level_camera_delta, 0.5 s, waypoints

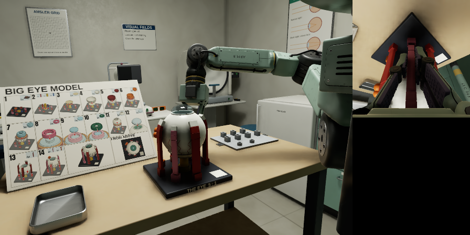R 40 181 660, -12 93 -34, 94 0 -34, 13. Base. Camera 282, -1 20 98, 100 4 0

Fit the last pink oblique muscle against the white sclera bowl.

R500508500500500500495 B500500500
